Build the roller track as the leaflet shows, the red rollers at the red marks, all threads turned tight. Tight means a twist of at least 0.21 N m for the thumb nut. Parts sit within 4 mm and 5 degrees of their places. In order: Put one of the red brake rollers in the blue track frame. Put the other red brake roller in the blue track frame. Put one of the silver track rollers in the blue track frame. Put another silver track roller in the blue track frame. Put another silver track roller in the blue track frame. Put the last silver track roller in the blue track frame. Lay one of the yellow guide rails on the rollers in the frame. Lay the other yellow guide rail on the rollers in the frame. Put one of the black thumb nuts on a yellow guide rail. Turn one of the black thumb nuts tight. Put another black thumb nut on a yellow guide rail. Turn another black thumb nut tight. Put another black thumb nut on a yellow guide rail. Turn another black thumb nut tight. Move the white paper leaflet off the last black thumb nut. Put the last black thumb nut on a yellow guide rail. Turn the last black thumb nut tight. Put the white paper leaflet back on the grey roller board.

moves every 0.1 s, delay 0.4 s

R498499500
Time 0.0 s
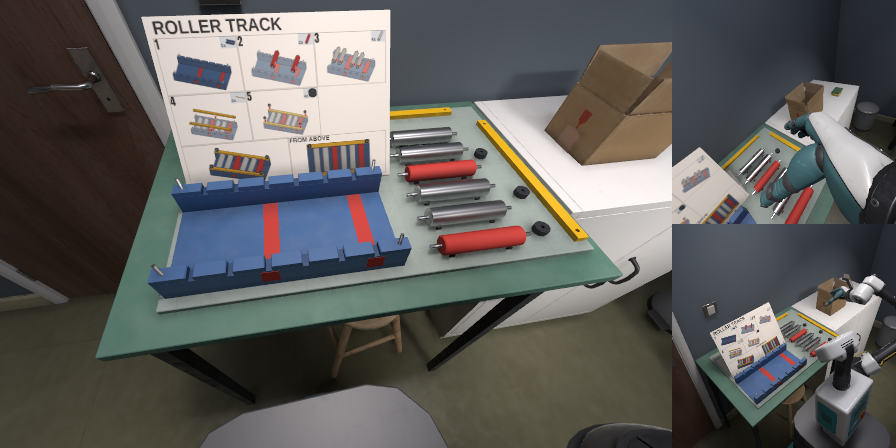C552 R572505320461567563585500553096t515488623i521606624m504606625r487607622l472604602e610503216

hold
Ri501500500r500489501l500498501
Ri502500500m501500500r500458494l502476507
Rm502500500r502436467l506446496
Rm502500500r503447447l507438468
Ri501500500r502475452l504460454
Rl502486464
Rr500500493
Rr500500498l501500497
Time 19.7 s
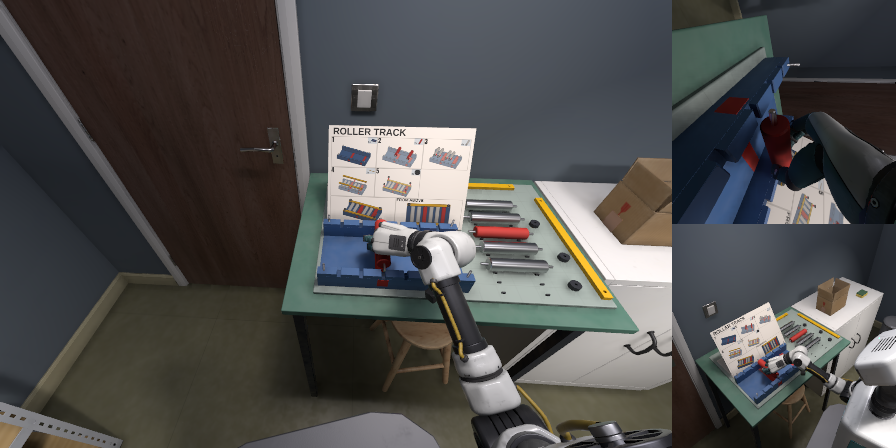C545 R534642376501567575400495507029t515525624i523569625m506569625r490543556l478542551e567630266

R499506499
hold
hold
Rt501524492i499488497m500489496
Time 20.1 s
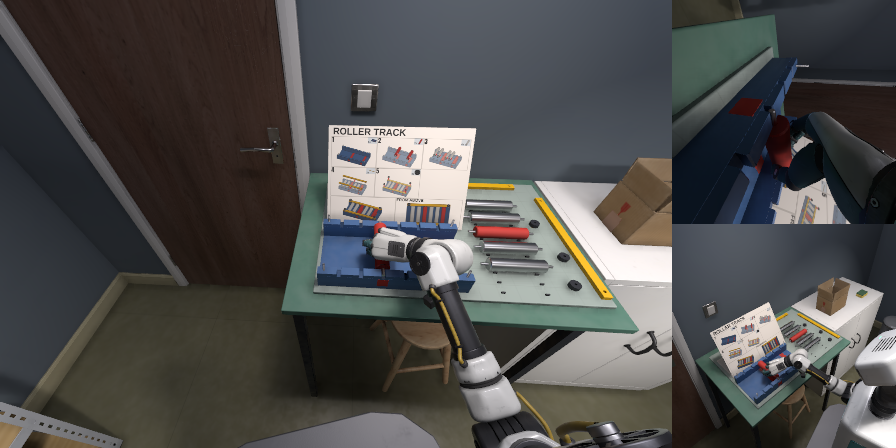C545 R534646376501565576400494506029t515525624i523569625m506569625r490543556l478542551e566631264

Rt500508498i500496499m500496499
Rt500499500i500501500m500501500
Rt500497500i500503500m500503500
Rt500496500i500505500m500505500
R499499500t500494500i500506500m500506500r500499502l501498502
Rt500496500i500503500m500503500r500498506l500499503
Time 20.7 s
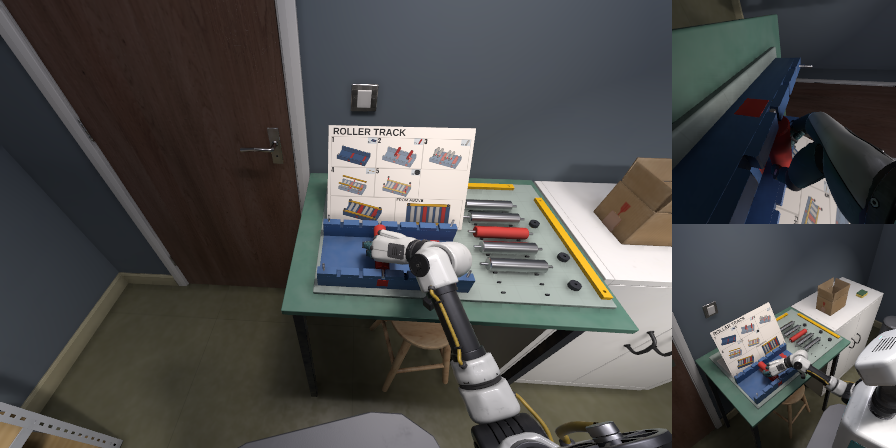C545 R534647376501565576400494506030t515525624i523569625m506569625r490543556l478542551e566631263

Rt500498500r500499504l501498506
R499497499r500499503l500499504
R499488499r500500502
R500478500500501500500t500501500l500500502
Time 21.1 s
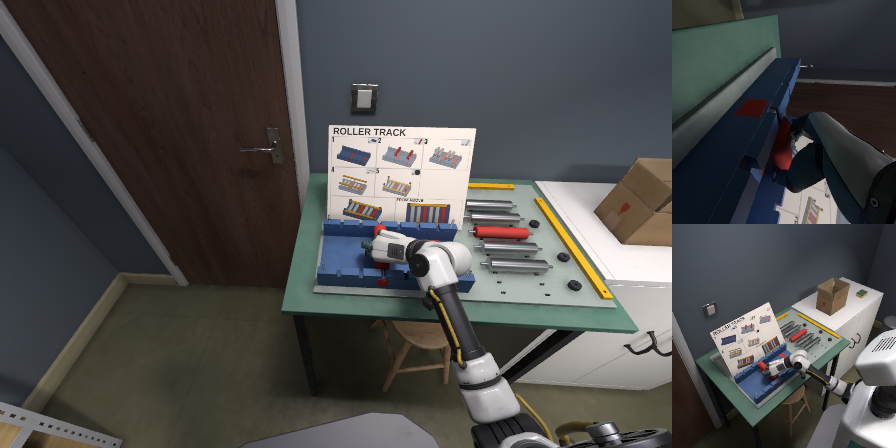C545 R534647376501565576400494506039t515520624i523574625m506574625r490543556l478542551e566631263

R505473504499504500500r500500502
R512475507497507500500r500500502
R520482511495512500500r500500502l501500502
R527489515493516500500r500500502
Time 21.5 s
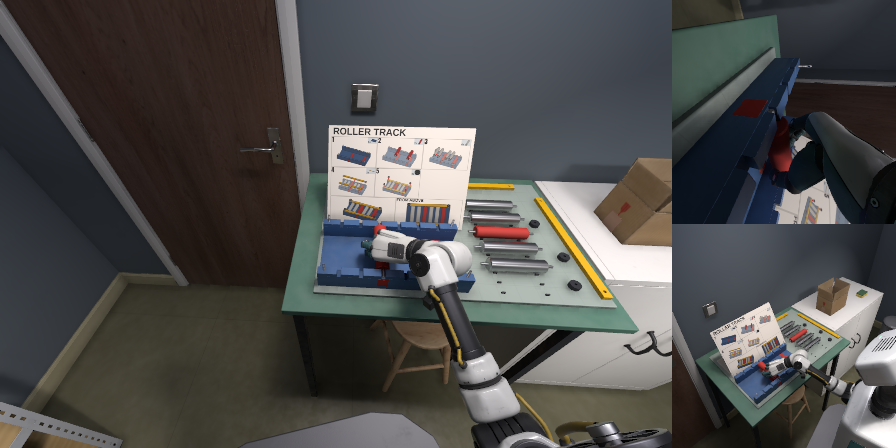C545 R534646376501565576400494506042t515518624i523575625m506575625r490541561l478539556e566631263

R530493516493518501500
R531493516494519501500r500499501
R532495515495519500500r500499501
R532495515495519500500
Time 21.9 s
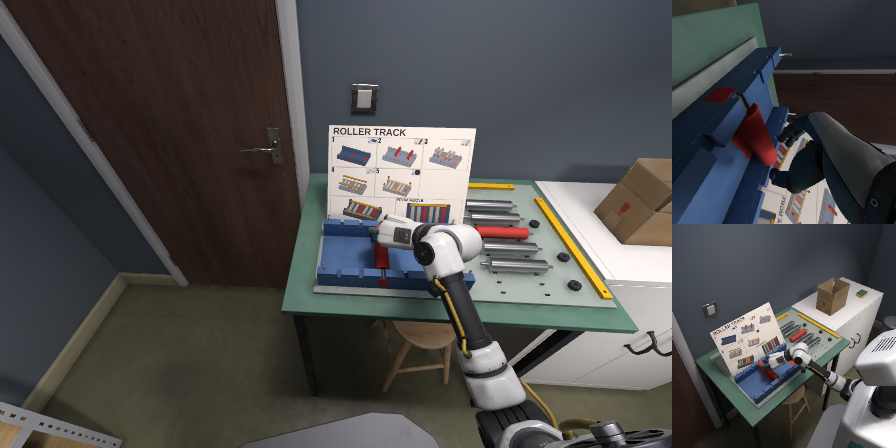C545 R539637379508568573401494516041t515519624i523575625m506575625r490541564l478540558e569629268

R532495514496519500500
R533496513497519500500
R534497512497519499500
R534497512497519499500
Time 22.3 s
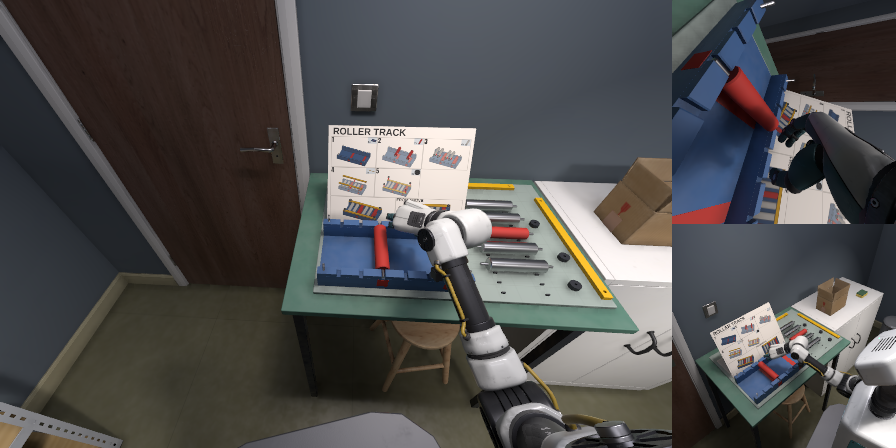C545 R553635385525574562409496541041t515519624i523575625m506575625r490540566l479539560e570626274

R535497511498519499500
R536498511498519498500
R538499509498519498500
R538501508498519498500
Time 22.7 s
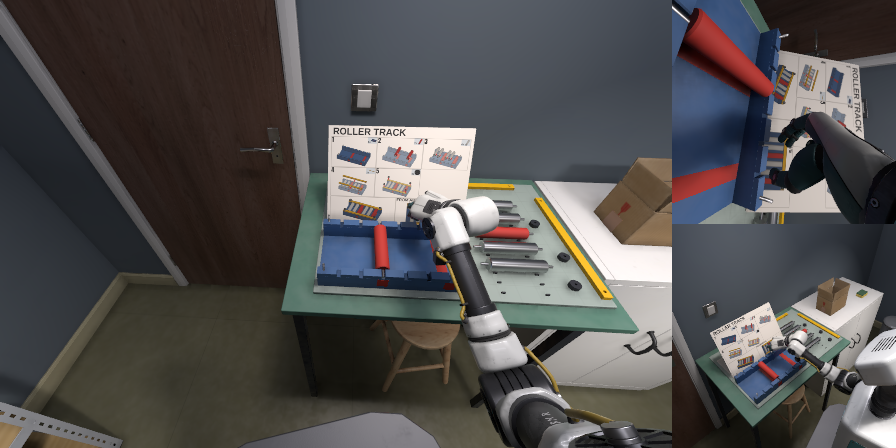C545 R567634391540578549423498564041t515519624i523575625m506575625r490540566l479539560e571623279

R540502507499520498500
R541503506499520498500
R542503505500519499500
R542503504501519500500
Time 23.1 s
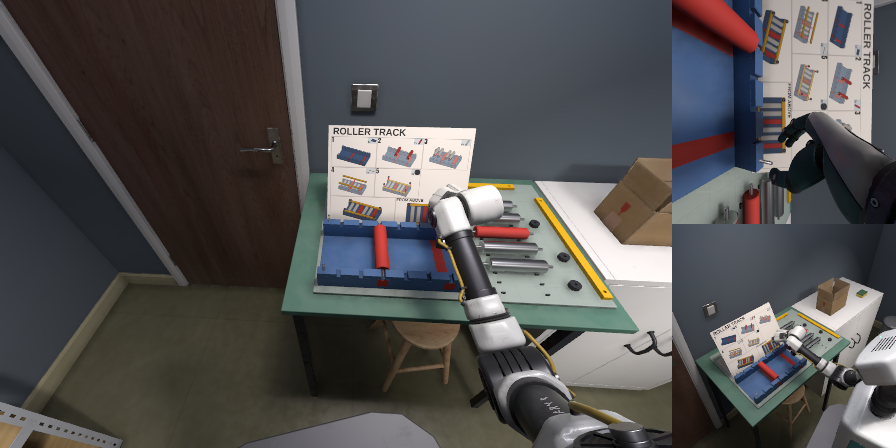C545 R583634395552579534443502582041t515519624i523575625m506575625r490540566l479539560e572620285

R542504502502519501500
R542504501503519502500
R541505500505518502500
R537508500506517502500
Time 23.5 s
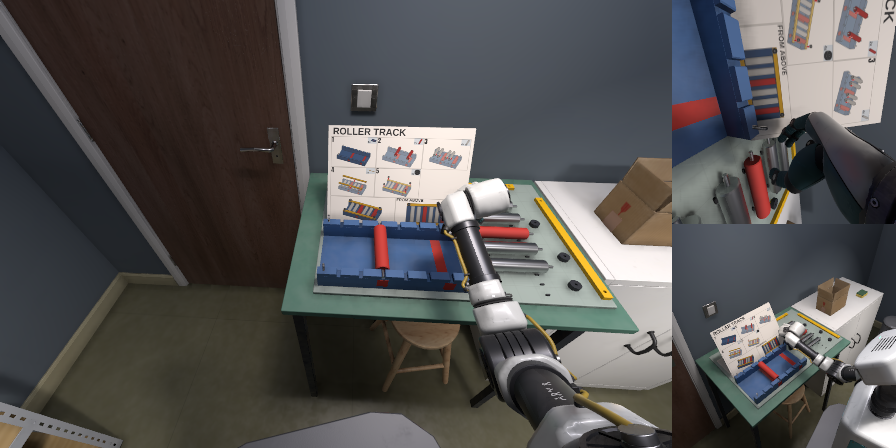C545 R599636397560578518466504594041t515519624i523575625m506575625r490540566l479539560e573615291

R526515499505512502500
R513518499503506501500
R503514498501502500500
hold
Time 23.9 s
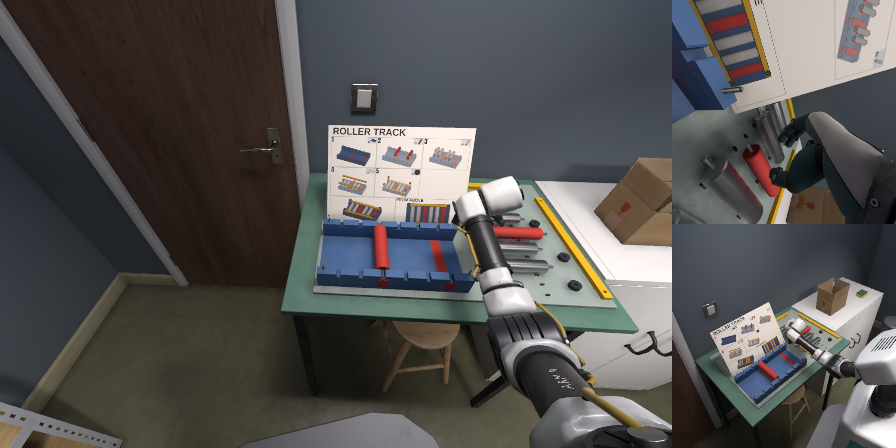C545 R618639398560580503495500600041t515519624i523575625m506575625r490540566l479539560e576610295

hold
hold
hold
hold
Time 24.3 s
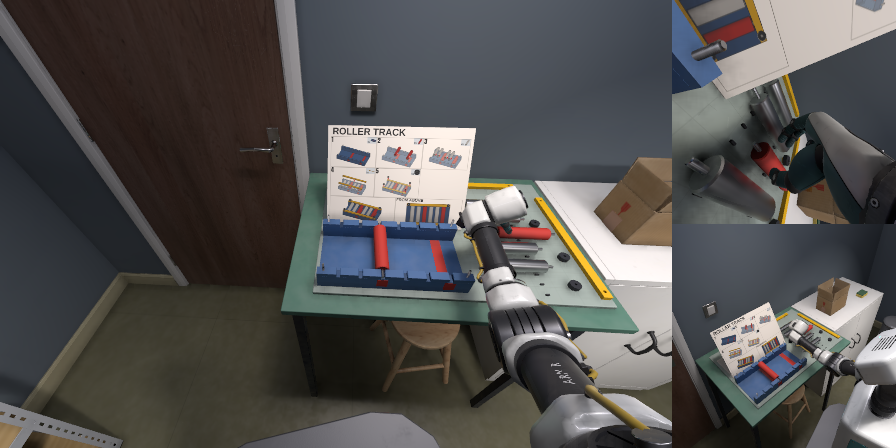C545 R626646397559581500507496600041t515519624i523575625m506575625r490540566l479539560e575609297

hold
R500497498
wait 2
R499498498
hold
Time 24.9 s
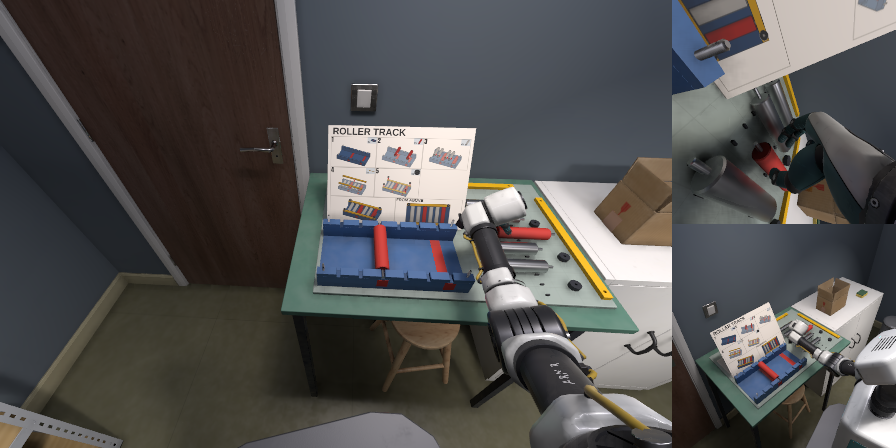C545 R626646397559581500507495600041t515519624i523575625m506575625r490540566l479539560e575609297

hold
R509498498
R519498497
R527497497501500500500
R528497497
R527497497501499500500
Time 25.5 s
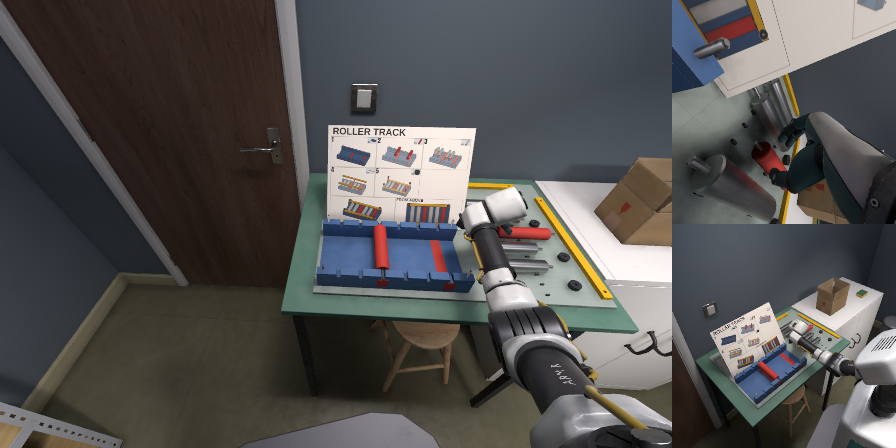C545 R626646397559581500507495600041t515519624i523575625m506575625r490540566l479539560e576609296

R522497497
R513497498
hold
hold
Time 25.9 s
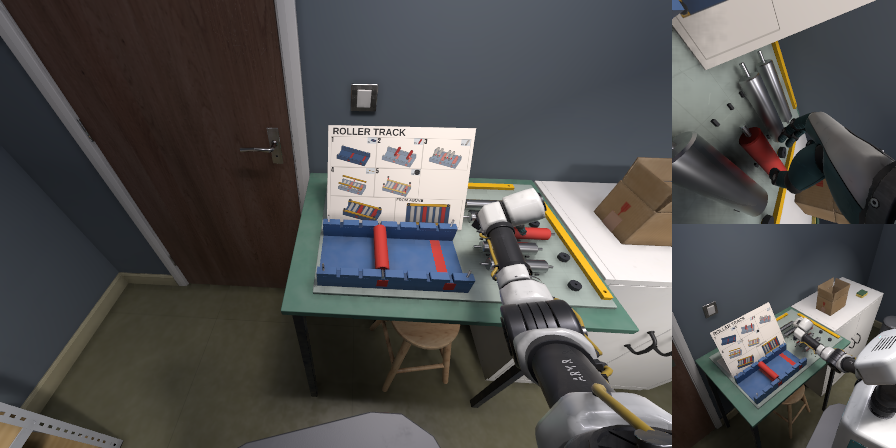C545 R637646397559581500507495600041t515519624i523575625m506575625r490540566l479539560e580606297

hold
hold
R499503498t500497500i500502500m500502500
R499509498
R498512498
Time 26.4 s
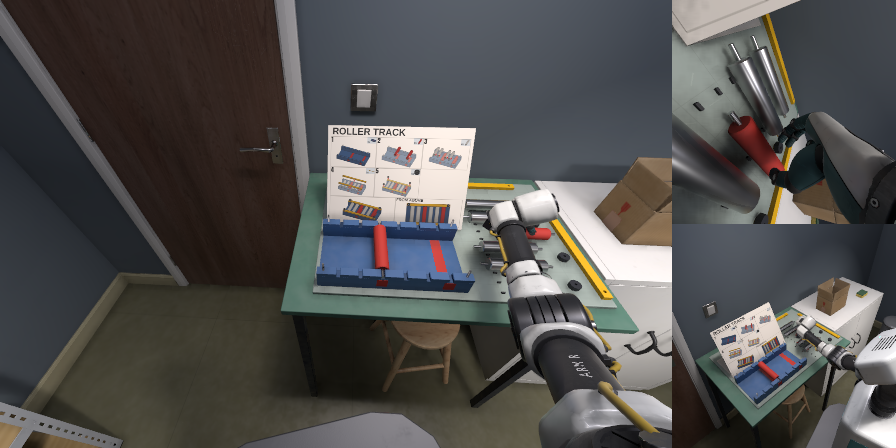C545 R642646396559581501506495600041t515519624i523575625m506575625r490540566l479539560e582603298

R498511499
R499511499
R499510499
R498506498
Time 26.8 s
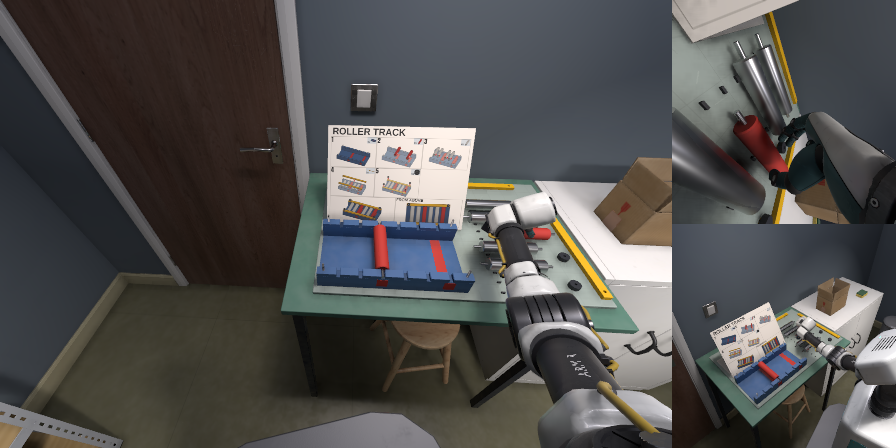C545 R642649396559581501506495600045t515517624i523577625m506577625r490540566l479539560e581603299

hold
hold
hold
hold
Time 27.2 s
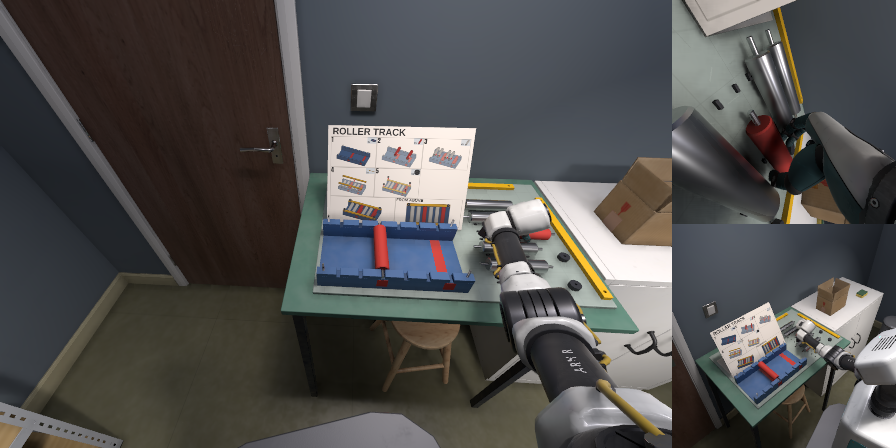C545 R642654396559581501506495600046t515516624i523577625m506577625r490540566l479539560e579602301

hold
hold
R499497498m501501500
Rm501502501
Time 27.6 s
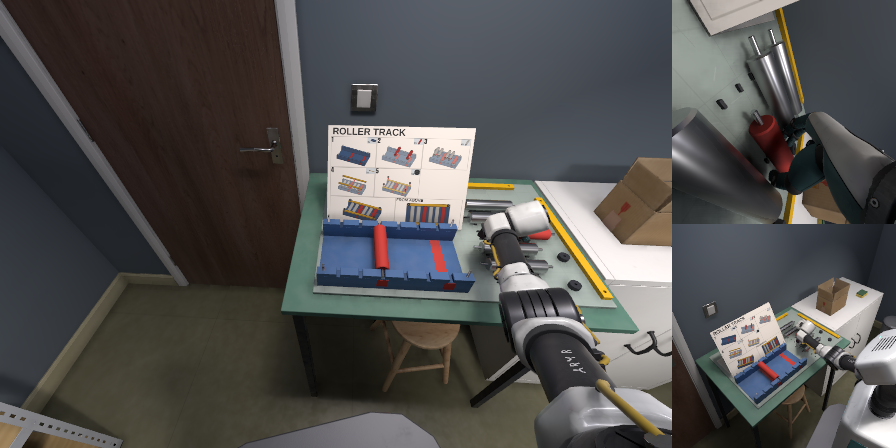C545 R642654396559581501506494600046t515516624i523577625m506577625r490540566l479539560e579603301

hold
hold
R499498498
Rt500503500i500497500m500497500
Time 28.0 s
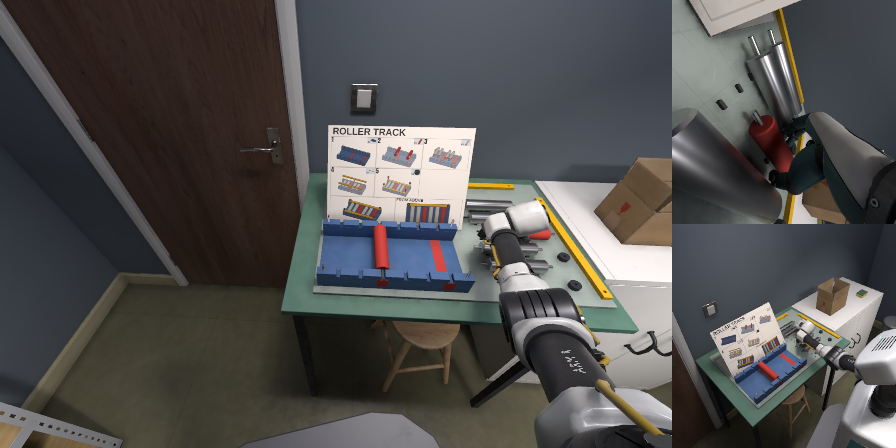C545 R642654396559581501506494600046t515516624i523577625m506577625r490540566l479539560e579603301

Rt500512500i500488500m500487499
hold
Rt500505500i500496500m500499499
Rt501509498i500498499m499497498r500500499l500500499
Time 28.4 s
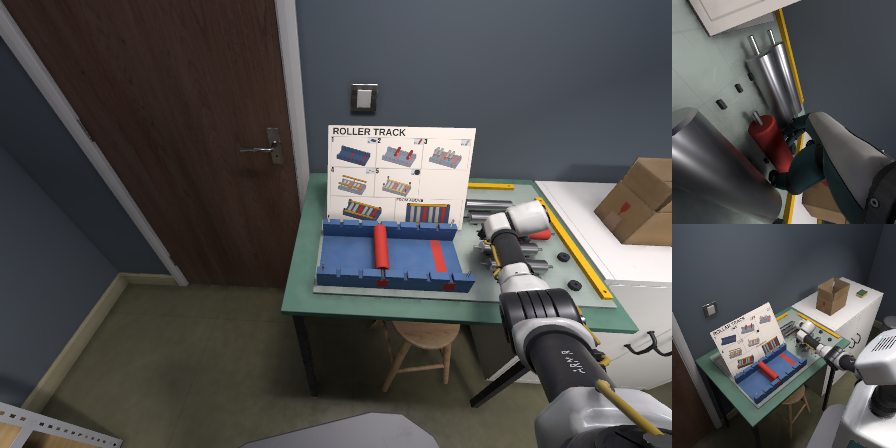C545 R642654396559581501506494600046t515516624i523577625m507578626r490540566l479539560e579603301

Rt502523493i499492497m499491496r500500497l500500497
Rt504533488i498485495m499484494
R499489498t503530489r500500497
R498478498t504532488i498482495m499482494r500500497l501501498
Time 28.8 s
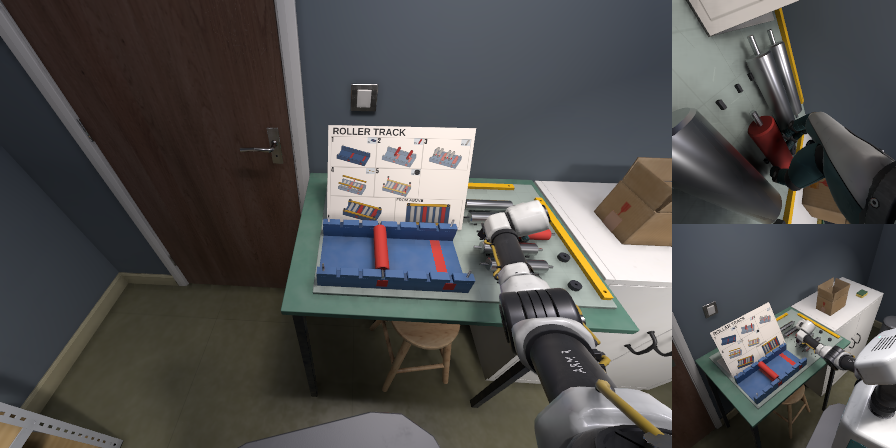C545 R642654396559581501506495600033t515522625i524569626m507571625r490540566l479539560e579603301

R496469499500497499500l501501498
R490467499500494499500t503532488r500500497l501501498
R483474499500489499500r500501497l500500498
R477483499500485500500
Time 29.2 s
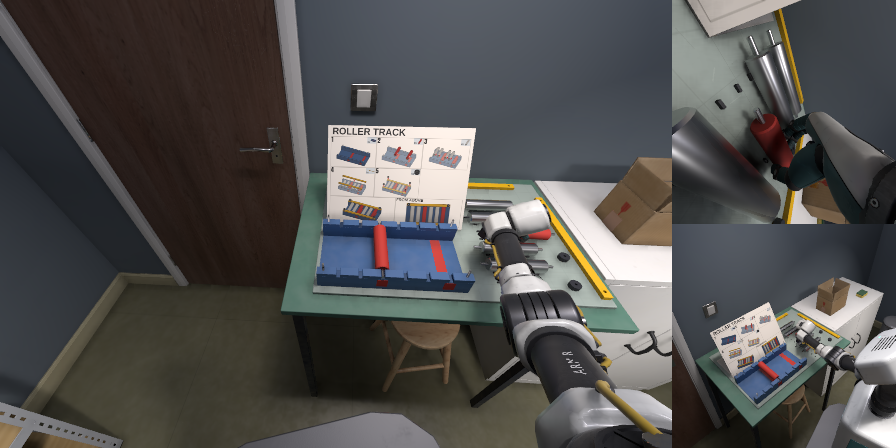C545 R642653396559581501506495600029t515526624i524570625m506570625r490540563l479540557e579603300

R473491498499482500500t502532488i498483495m500484494r500501497l500500498
R473493498499481499500t501531488i498484495m500485494l500501498
R472494496500481499500
R472493495500481500500t501530489r500501499l500501498
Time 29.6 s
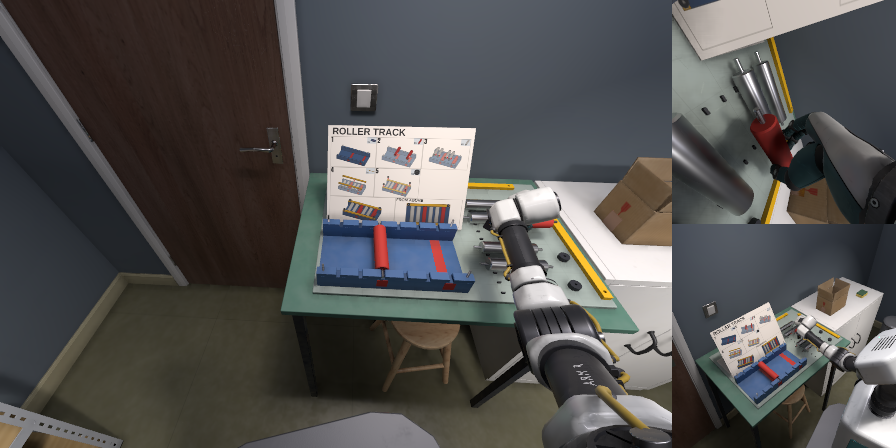C545 R637642397559580508494495600029t516525624i524569625m505569625r490540559l479540554e584605295

R473492494501481500500
R473491494501481500500
R473491493501481500500r499502499
R474489492500481500500
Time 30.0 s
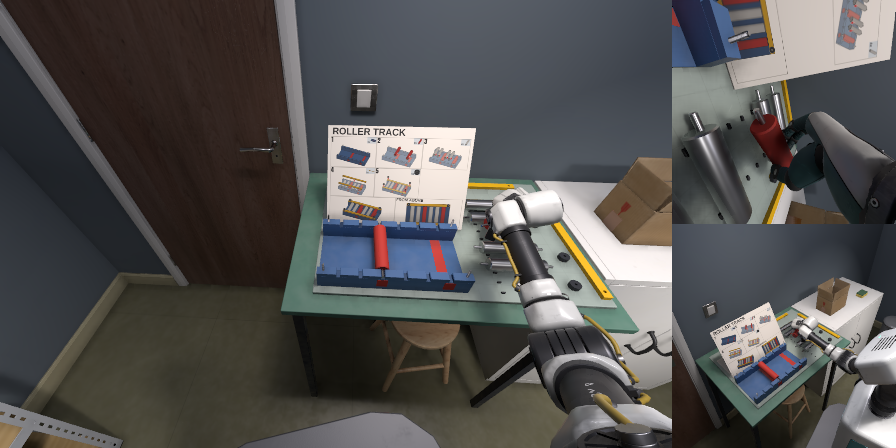C545 R626640397556580522468496595029t515525624i524569625m506569625r490541557l478541552e588608287

R474488490500481500500
R474487489501481500500m500485495
R474487488501481500500
R474486487500480500500
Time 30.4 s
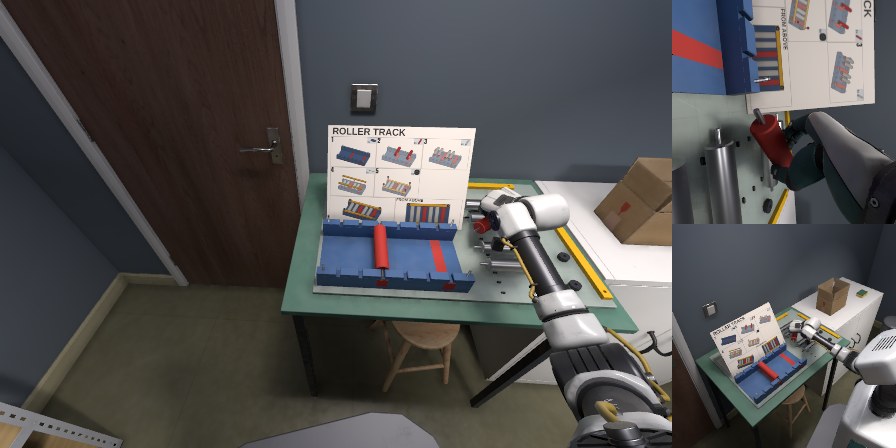C545 R615638395548579538444495583029t515525624i524569625m506569625r490543556l478542551e594609281

R473487485499480501500t501529489
R473488484499481501500
R472490482499481501500
R471492480499481500500
